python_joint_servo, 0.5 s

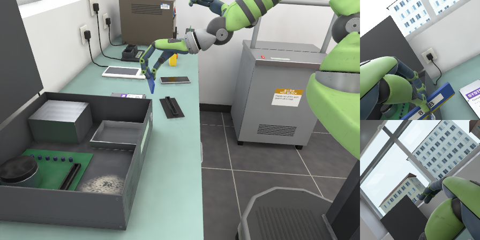R joints 24 19 -6 134 -62 -79 79, 569 -265 361, 44 90 -4, 85 -40 35, 118, tips 15 -28 141, 23 110 144, 6 110 144. L joints -65 67 -52 100 44 -17 0, 742 -48 191, 45 1 -89, -89 -6 -45, 3, tips 19 -34 146, 24 -54 144, 6 -50 144. Torso joints 508. Camera 630 689 500, 1 -84 -54, -100 -5 5
right.servo_j([0.422, 0.340, -0.111, 2.341, -1.091, -1.383, 1.375])
right.gripper.move(0.118)
right.move_thumb(0.015, -0.028, 0.141)
right.move_index(0.023, 0.110, 0.144)
right.move_middle(0.006, 0.110, 0.144)
left.servo_j([-1.126, 1.170, -0.900, 1.744, 0.776, -0.296, -0.008])
left.gripper.move(0.003)
left.move_thumb(0.019, -0.034, 0.146)
left.move_index(0.024, -0.054, 0.144)
left.move_middle(0.006, -0.050, 0.144)
torso.move(0.508)

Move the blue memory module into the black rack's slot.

right.servo_j([0.421, 0.340, -0.111, 2.341, -1.089, -1.382, 1.374])
left.servo_j([-1.386, 1.548, -1.150, 1.620, 1.168, 0.085, 0.041])
left.gripper.move(0.000)
left.move_thumb(0.020, -0.052, 0.144)
left.move_index(0.022, -0.048, 0.142)
left.move_middle(0.006, -0.042, 0.140)
